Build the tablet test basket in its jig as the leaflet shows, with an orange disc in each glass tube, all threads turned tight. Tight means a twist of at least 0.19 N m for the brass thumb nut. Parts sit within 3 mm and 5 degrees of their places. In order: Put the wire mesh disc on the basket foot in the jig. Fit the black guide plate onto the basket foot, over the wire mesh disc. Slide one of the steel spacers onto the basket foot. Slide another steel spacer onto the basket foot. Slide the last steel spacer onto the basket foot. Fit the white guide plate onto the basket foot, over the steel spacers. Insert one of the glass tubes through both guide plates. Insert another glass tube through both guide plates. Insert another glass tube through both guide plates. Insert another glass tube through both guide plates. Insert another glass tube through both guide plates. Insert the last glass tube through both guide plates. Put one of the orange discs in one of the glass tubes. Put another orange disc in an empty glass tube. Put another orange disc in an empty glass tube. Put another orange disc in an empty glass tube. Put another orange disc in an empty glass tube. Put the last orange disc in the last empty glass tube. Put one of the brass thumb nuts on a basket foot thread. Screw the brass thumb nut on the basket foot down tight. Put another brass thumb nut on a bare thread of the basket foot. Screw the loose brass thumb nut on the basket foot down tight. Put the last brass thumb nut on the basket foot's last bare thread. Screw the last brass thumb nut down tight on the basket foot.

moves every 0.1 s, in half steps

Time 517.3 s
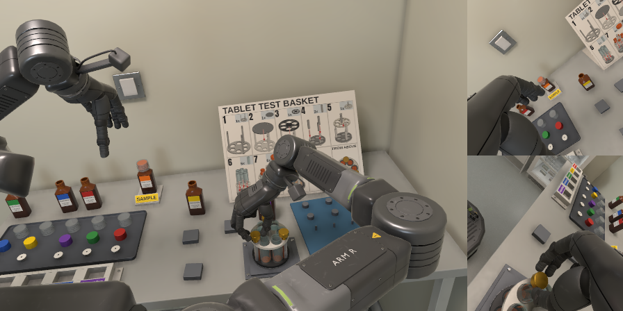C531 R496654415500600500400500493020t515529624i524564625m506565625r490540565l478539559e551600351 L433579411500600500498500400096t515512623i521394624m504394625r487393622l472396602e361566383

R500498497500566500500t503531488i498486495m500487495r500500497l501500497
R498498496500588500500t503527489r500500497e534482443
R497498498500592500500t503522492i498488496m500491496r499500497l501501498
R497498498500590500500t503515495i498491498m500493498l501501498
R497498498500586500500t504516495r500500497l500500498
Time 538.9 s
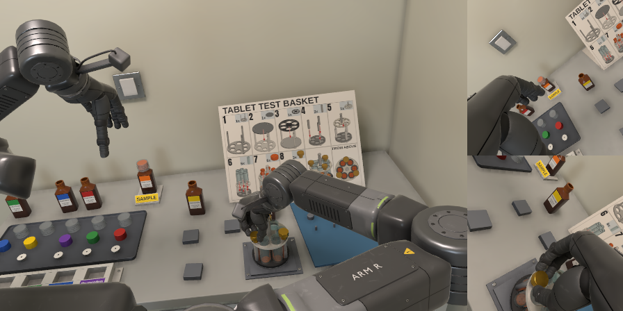C531 R496654415500600500443500582017t514531624i524563625m506563625r490540559l479540553e559595336 L433579411500600500498500400096t515512623i521394624m504394625r487393622l472396602e361567383

Rt503512497l500501498
R497496498t502507498i499496499m500498499r500500499l500500499
R497496498501498498500t500501500i500499500m500499500r500499501l500499501
R497496498501482498500t500499500i500501500m500501500
R498498499500454500500i500502500m500502500
R498498499500432500500t500499500i500502500m500502500
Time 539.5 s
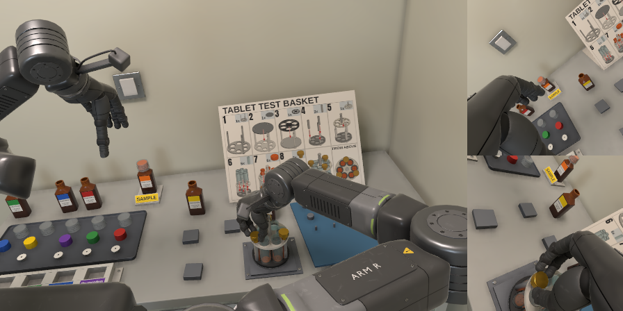C531 R496654415500600500432500573020t514529624i524565625m506564625r491540558l478540553e559595337 L433579411500600500498500400096t515512623i521394624m504394625r487393622l472396602e361567383

R498498499500418500500i500502500e487524528
R498496499500408500500i500501500
R498498499500404500500
R498498499502406501500i500499500m500499500
R497498498502436501500t500499500m501500500r500500502l501500502
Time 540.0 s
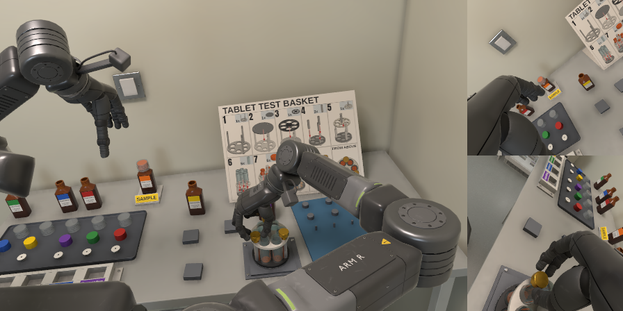C531 R496654415500600500400500503022t514528624i524566625m506565625r491540559l478540553e553601348 L433579411500600500498500400096t515512623i521394624m504394625r487393622l472396602e361566383

R497496498500474500500m500501500l500500503
Rm500501500l500500502
Ri500501500r500500502l500500502
Rt501500500
Rr499501503l501499502
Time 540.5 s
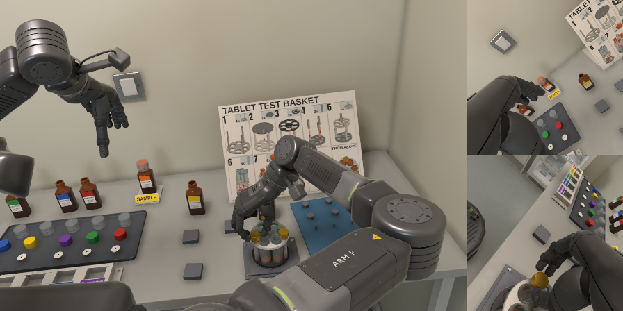C531 R496654415500600500400500492023t514527624i524566625m506566625r491540562l478540556e551601351 L433579411500600500498500400096t515512623i521394624m504394625r487393622l472396602e361566383

Rt501503500i500497500m500499501r499500504l501499503
Rt501504499i499498499m500499500
R500498497500508500500t501514496i499493498m500495498r500500501l500501500
R500498497500538500500t502523492i498489497m500490496r500500497l500500498
R497498498501572498500t503526490i498487496m500489495l501500497e531486451
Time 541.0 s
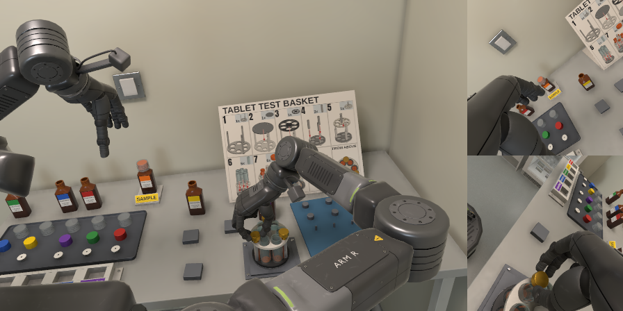C531 R496654415500600500400500502017t514531623i524564625m506564624r490540564l479539558e553601349 L433579411500600500498500400096t515512623i521394624m504394625r487393622l472396602e361566383

R497496498501590498500t504526490i498487496m500489496r500500497l501500497
R497496498502592501500t504524491i498488496r500500497
R497496498502590501500t504522492i498489496m499491496l500500498
R497498498500586500500t503520493i498490497m499492497r500501497l500500498
R496498499500568500500t503517494i499491497m499493497l500501498
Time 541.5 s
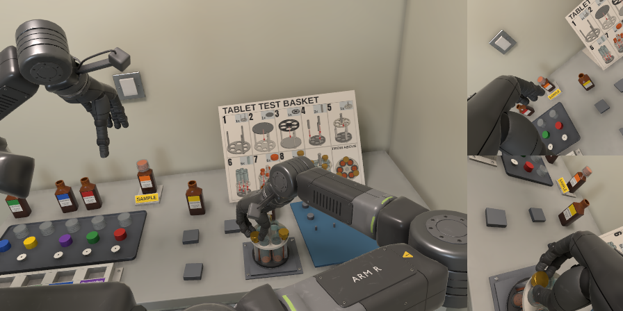C531 R496654415501600500431500572016t514532624i523563625m506563624r490540560l479539554e559598336 L433579411500600500498500400096t515512623i521394624m504394625r487393622l472396602e361566383

R497496500500536500500t503516495i499492498m500494498r500501497l500501498
Rt503515496i499493498m500495498l500501498
R498498499500502500500t503514496r500501498
R498498499t503514496i499494498l500501499
Rt503511497i499495499m500497499
R498498499500498500500t501504499i500498499m500499499
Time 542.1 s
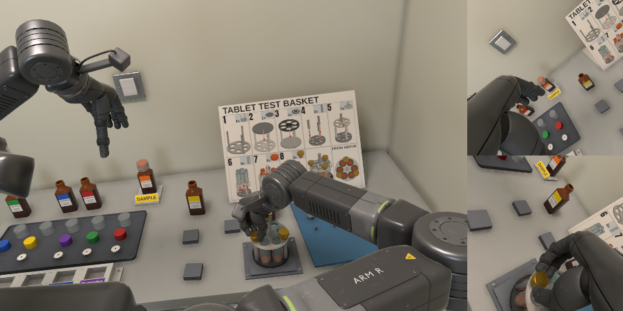C531 R496654415500600500443500582017t514531624i524563625m506563624r490542557l478541551e559598335 L433579411500600500498500400096t515512623i521394624m504394625r487393622l472396602e361567383

R497498500500494500500t500499500i500501500m500501500r500499501l500499501
R498498499500470500500t500499500i500501500m500501500
R498498499500440500500t500499500i500502500m500502500
R498498499500422500500e489502526
R497498500500412500500
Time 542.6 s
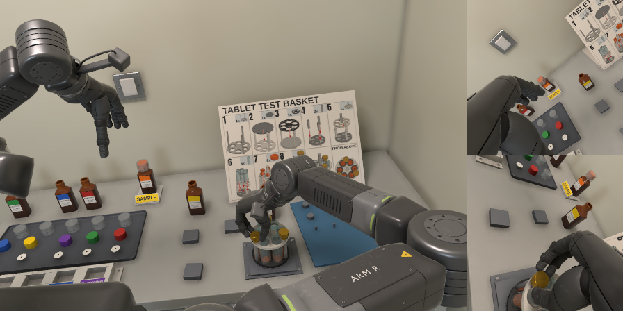C531 R496654415500600500418500557022t514529624i524565625m506565624r490541558l478540552e558598338 L433579411500600500498500400096t515512623i521394624m504394625r487393622l472396602e361566383

R497496500500406500500i500499500m500499500
R497498498500406500500i500499500
R497496498502420501500e466506557
R497498498500456500500
hold
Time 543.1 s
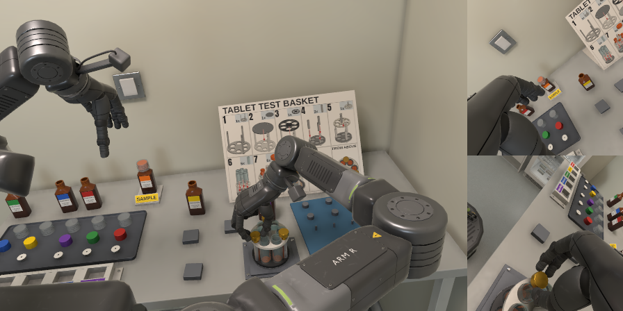C531 R496654415499600500400499493021t514528624i524565625m506564624r490541558l478540552e551600351 L433579411500600500498500400096t515512623i521394624m504394625r487393622l472396602e361566383

R498496496501498498500
hold
Rt501500500i500499500m501500501r500500509l501499507
R498498499500502500500t501505499r500500508
R498498499500508500500t502518495i499493498m500494498r500500505l501500504
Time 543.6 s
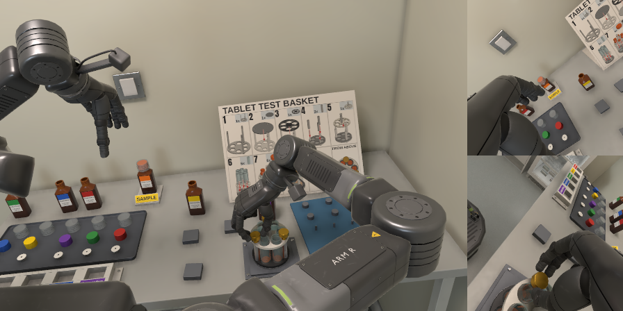C531 R496654415500600500400500492021t515528624i524564625m506565625r490540564l479539558e551600351 L433579411500600500498500400096t515512623i521394624m504394625r487393622l472396602e361566383

R500498497500538500500t503529489i498488496m499488494r500501498l500501498
R498498496500572500500t503529488i498487495m499488494r500500497l501500497
R497498498500592500500t504526490i498487496r500500497l501500498
R497496498500594500500t504523491i498488496m500489496r500500497l501501498
R496496499500588500500t505522492i498489497m500490496l500500498e520482458
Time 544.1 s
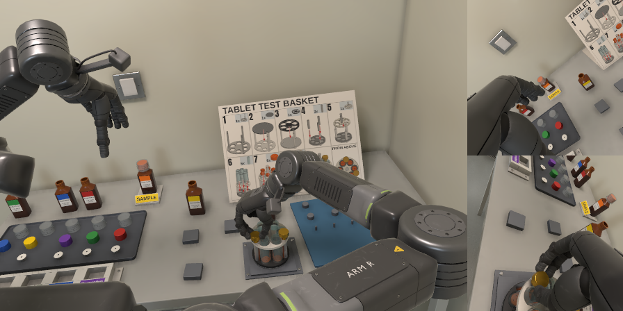C531 R496654415500600500409500541016t513532623i524563624m506563624r491540562l479540556e557599340 L433579411500600500498500400096t515512623i521394624m504394625r487393622l472396602e361566383

R497498500500584500500t506520493i498491497m500491496r500500497l500500498
R497496500502568501500t506517495i498492498m499492497r499500497l500500498
R498496499502538501500t506515495i498494498m499493497l500501498
Rt507514496m499494498r500501498
Rt507513497i499495499l500501499
